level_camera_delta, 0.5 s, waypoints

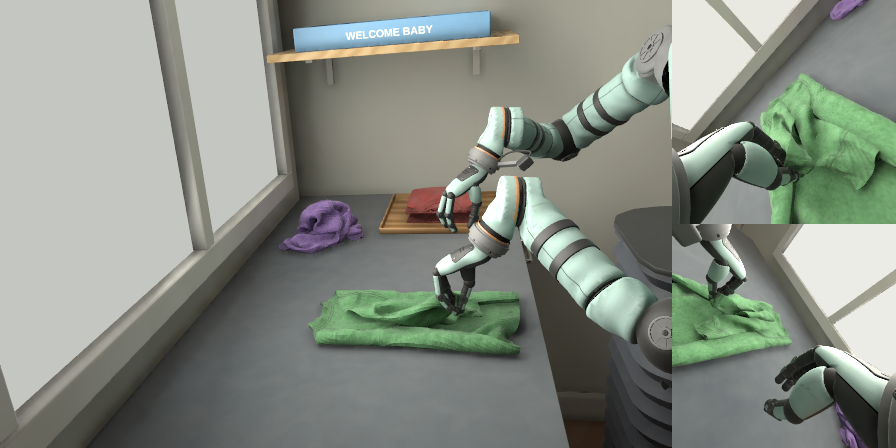R 209 399 1098, -1 100 0, -97 -1 -23, 22, tips 13 22 104, 18 57 106, 3 56 105. L 155 460 886, 0 100 0, 100 0 -10, 0, tips 11 -31 105, 18 -42 105, 2 -38 105. Base. Camera 1290, -3 32 95, 100 9 0

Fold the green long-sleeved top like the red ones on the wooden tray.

R500500500500500500501t500500500i500500500m500499500 L513515511500492500501t504476490i498516492m502507496 B500500500
